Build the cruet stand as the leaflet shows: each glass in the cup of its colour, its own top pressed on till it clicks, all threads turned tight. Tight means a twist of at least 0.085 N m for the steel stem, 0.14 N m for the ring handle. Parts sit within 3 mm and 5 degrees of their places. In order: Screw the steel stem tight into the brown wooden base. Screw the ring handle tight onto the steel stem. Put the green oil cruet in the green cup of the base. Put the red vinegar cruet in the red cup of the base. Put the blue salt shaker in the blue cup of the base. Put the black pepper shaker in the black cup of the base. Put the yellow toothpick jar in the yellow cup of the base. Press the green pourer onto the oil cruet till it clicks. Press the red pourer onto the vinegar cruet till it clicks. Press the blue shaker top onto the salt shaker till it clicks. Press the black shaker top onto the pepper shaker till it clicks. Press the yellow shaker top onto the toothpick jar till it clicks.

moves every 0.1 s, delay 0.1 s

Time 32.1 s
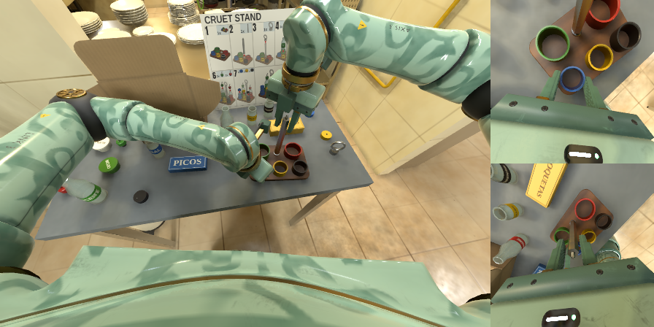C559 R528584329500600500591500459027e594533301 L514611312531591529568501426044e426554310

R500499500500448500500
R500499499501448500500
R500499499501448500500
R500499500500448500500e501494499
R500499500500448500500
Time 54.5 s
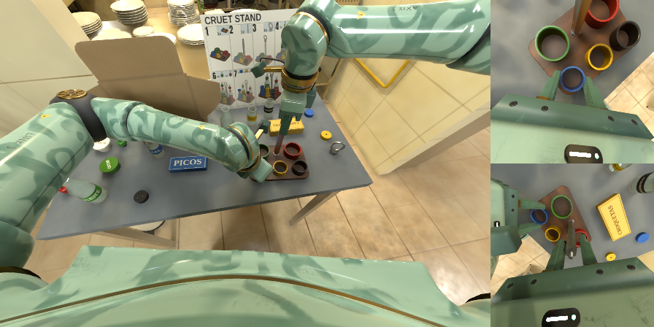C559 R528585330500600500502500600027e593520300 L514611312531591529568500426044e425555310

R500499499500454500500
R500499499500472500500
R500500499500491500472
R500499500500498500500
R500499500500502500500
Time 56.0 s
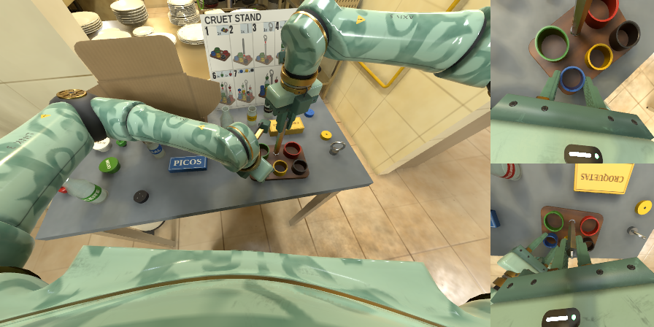C559 R528585329501600500598500521015e594527301 L514611312531591529568500427044e425555310

R501500500501554500500
R501500500501554500500
R501500500500554500500
R501500501500554500500
R501500500501554500500
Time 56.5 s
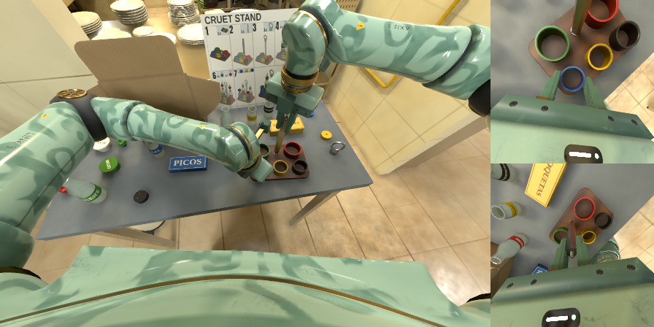C559 R528585329500600499575500434015e594532301 L514611312531591529568501426044e426554310

R501500500501554500500e499516500
R501500500500554500500
R501500500500553500500
R500501500500544500500
R500501500500533500500
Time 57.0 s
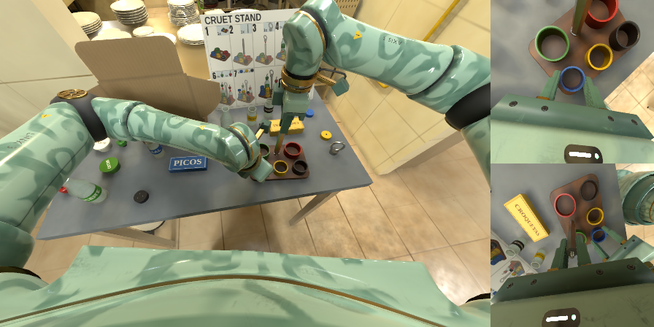C559 R528585329500600500478500402015e593541301 L514611312531590529567501426044e426555310

R501500500500524500500
R501500499500517500500
R501500499500512500500
R500500499500507500500
R500500500500503500500
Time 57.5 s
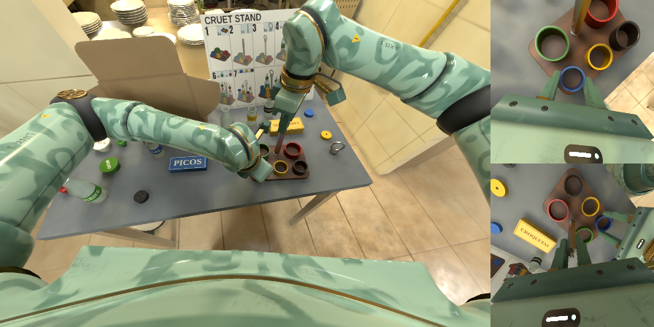C559 R528585329500600500451500413015e593543301 L514611312531590529567501426044e426555310

hold
hold
R501500500501501500514
hold
hold
hold
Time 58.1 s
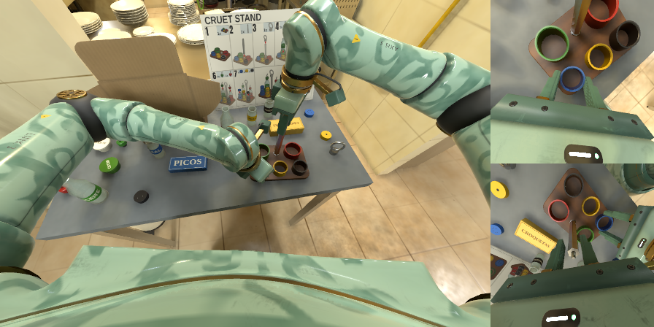C559 R528585330500600500450500413029e593543301 L514611312531591529568500426044e425555310

hold
hold
R499486499
R501473499
R508467500500499500500
R518470500500497500500
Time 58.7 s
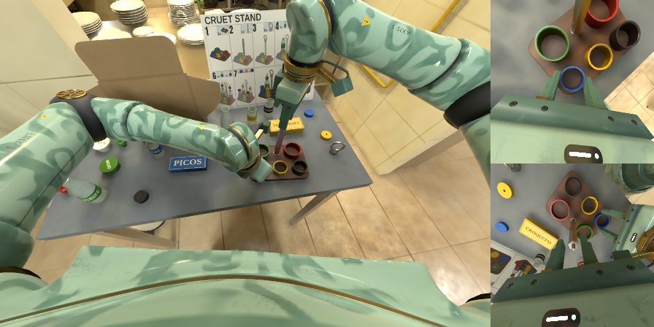C559 R529578330500600500450501413029e593539301 L514611312531591529568500426044e425555310

R535491501500495500500
R550514503499492500510
R557524503499491500500
R557525503500491500500
R556524503500491500500
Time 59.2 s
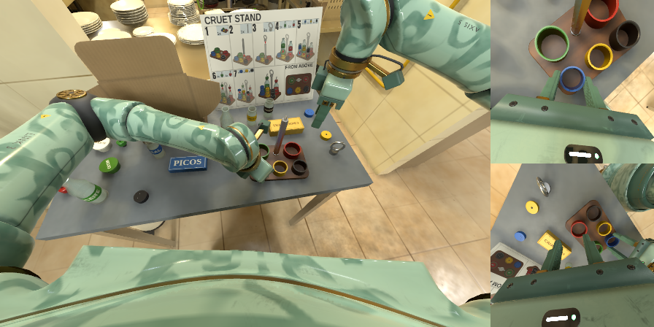C559 R555581331500600500463500407039e613538289 L514611312531591529568500426044e425555310

R555524503500492499500
R548528502500493499500
R538530502500494500500
R522528501
R508522500501499499500
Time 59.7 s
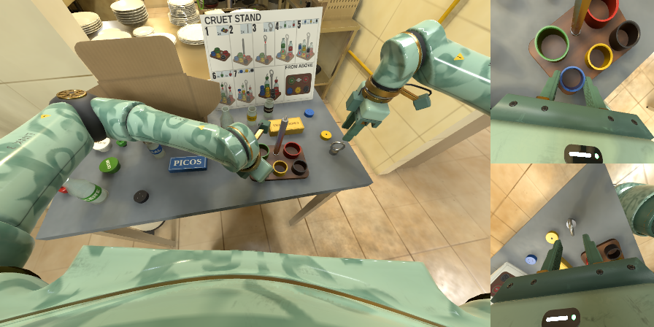C559 R578596332499600499475499403039e623543276 L514611312531591529568500426044e425555310

R501512500
R499504499
R499501499
hold
hold
R498507499
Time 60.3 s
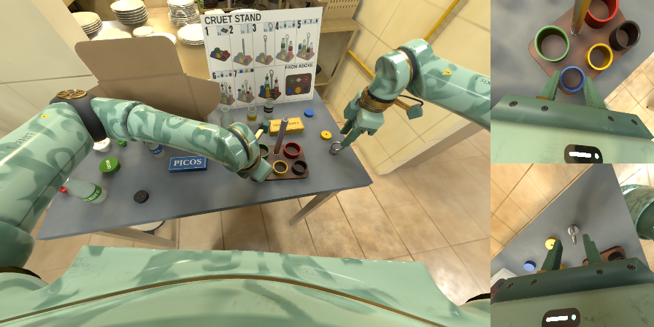C559 R578600332500600500475500403039e623545276 L514611312531591529568500426044e425555310

R497516498
R498521498
R499523499
R500521499
R500516499
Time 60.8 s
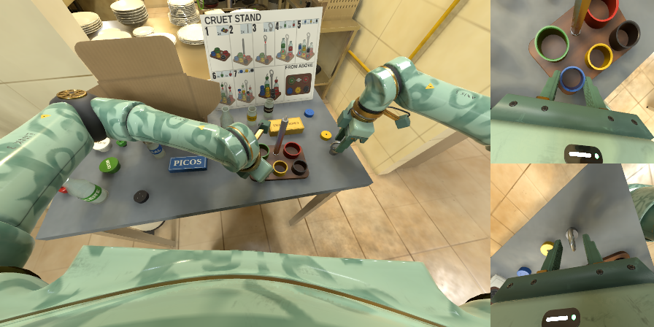C559 R578610332500600500475500403039e623550276 L514611312531591529568500426044e425555310

R500508499
hold
R500500500500501500500
R500500500500501500460
hold
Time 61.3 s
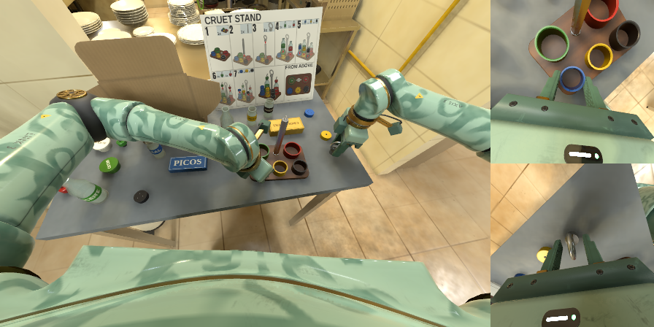C559 R578613332500600500475500403039e622551276 L514611312531591529568500426044e425555310

R499499499
hold
hold
hold
R499485499
R495471499500499500500
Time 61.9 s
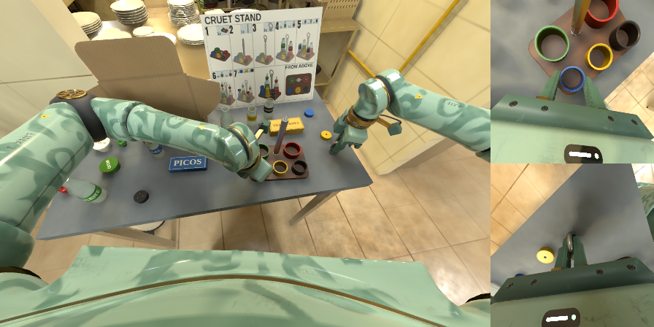C559 R577613332500600500474500403007e623551276 L514611312531591529568500426044e425555310

R481461499500496500500
R466455498500494500500
R456453497500493500500
R453454496499492501500
R453454496499491501500
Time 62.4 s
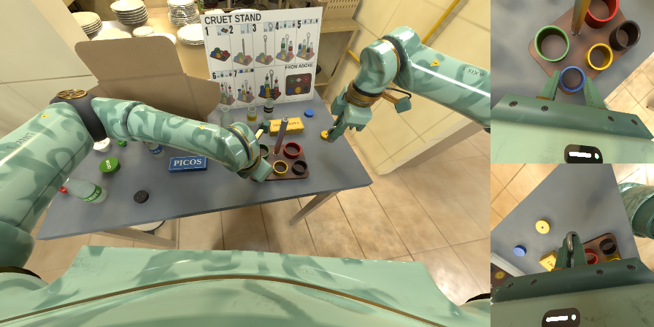C559 R562590331500600500483500401007e615541286 L514611312531591529568500426044e425555310

R454455496500492500500
R453455496500492500500
R453456496500492500500
R457462497500493501500
R463471497500494501500
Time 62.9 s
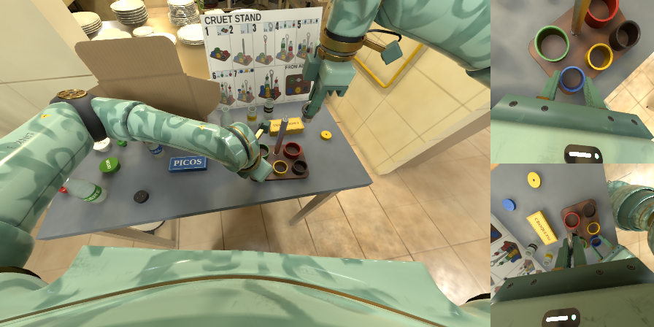C559 R537566329500600500499500400006e597526299 L514611312531591529568500426044e426555310

R477491498500496500500
R491508499
R499510499
R500505499
hold
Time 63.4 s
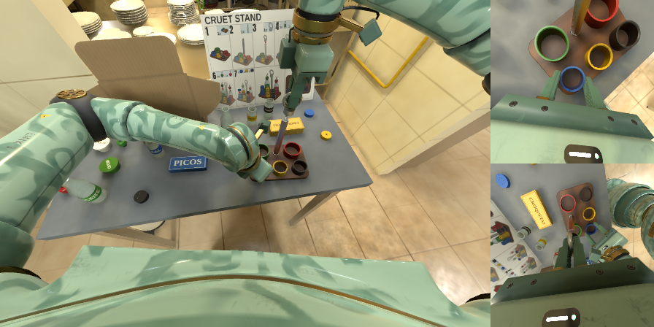C559 R528564329500600500504500400006e592526301 L514611312531591529568500426044e425555310

hold
R501499500
hold
hold
hold
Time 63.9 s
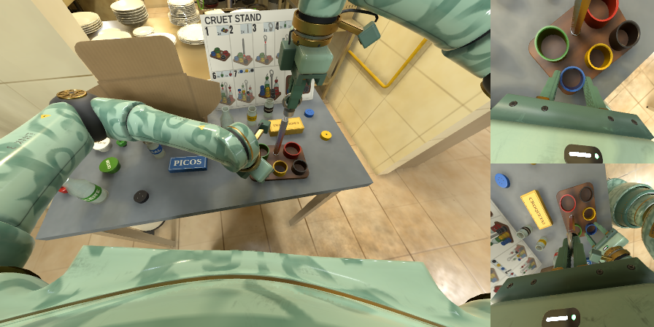C559 R528564329500600500504500400006e593526301 L514611312531591529568500426044e425555310

R499500499
R499502500
R498504501501499500500
R498505501
R498505500
R498505500
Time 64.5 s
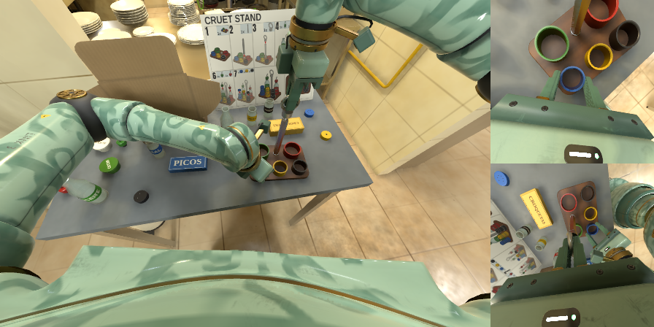C559 R528566329500600500504500400006e592527301 L514611312531591529568500426044e425555310

R499505500
R500499499
hold
hold
hold
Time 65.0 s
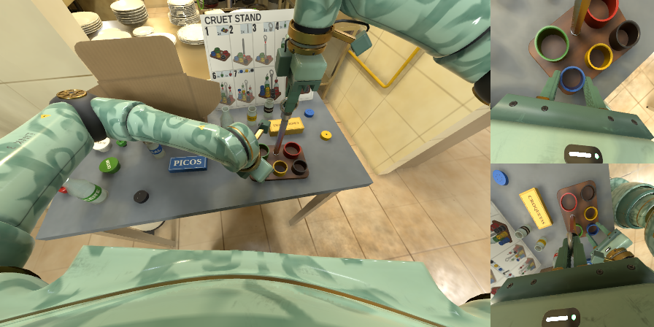C559 R527567329500600500504500400006e592528301 L514611312531591529568500426044e425555310

R500499500
hold
hold
R500497499
R500494499
R500494499
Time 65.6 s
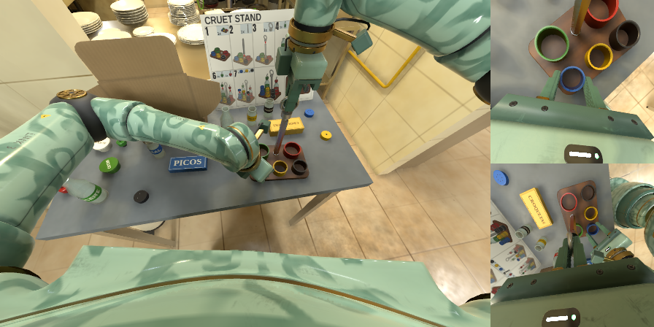C559 R527567330500600500504500400006e592528301 L514611312531591529568500426044e425555310

R500496500
hold
hold
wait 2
R500499498
R501500498
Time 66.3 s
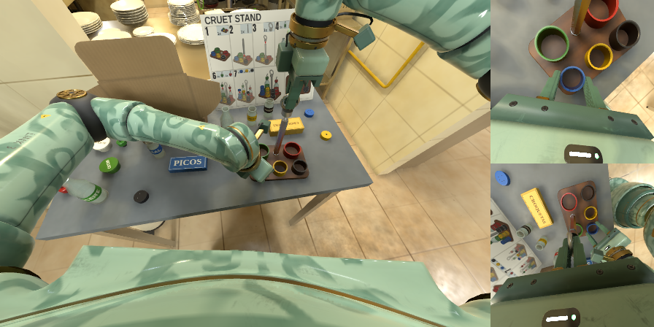C559 R527565330500600500504500400006e592527301 L514611312531591529568500426044e425555310

R501502499
R500504500
R500505500
R500505499
R500504499
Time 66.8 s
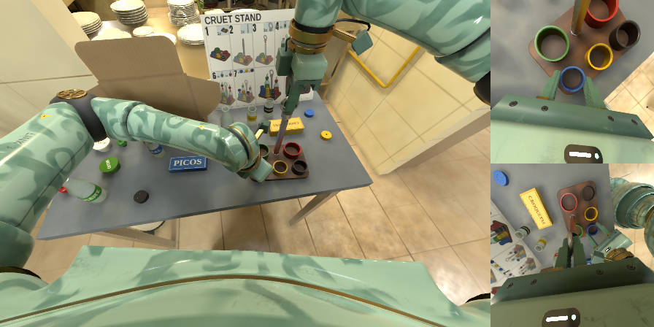C559 R528568329500600500505500400006e592528301 L514611312531591529568500426044e425555310

R500503499
hold
hold
hold
R500499500500519500500
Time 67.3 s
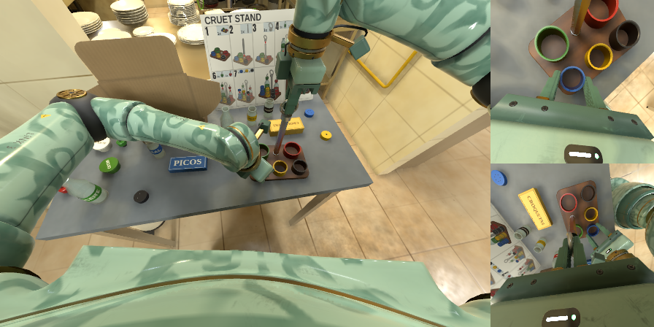C559 R528569329500600500504500400006e592529301 L514611312531591529568500426044e425555310

R500499500499537500500
R500499499500543500500
R500499499500543500500
R500499499500543500500
R500499499500541500524
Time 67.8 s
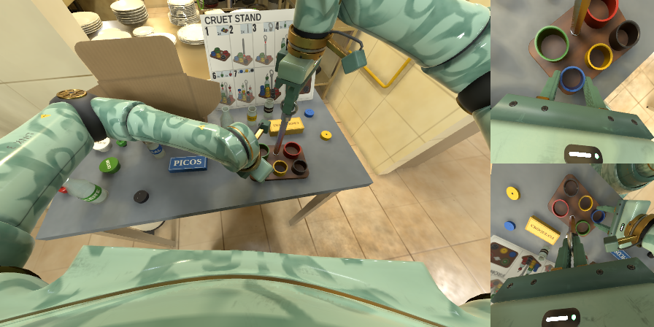C559 R528569329500600500439500420006e592533302 L514611312531591529568500426044e425555310

R500499499500526500500
R500499499500507500540
R500499499500480501540
R500499500500459500540
R500500500500450500517
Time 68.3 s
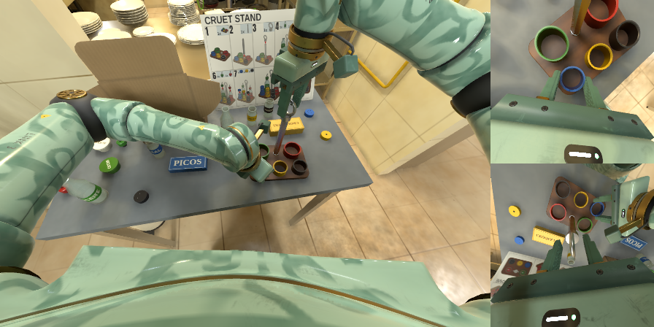C559 R528569329500600500432500427046e591534302 L514611312531591529568500426044e425555310

R500500499500448500500
R500499499501449500500
R500499500501449500500
R500499500500449500500e501493499
R500499499500449500500
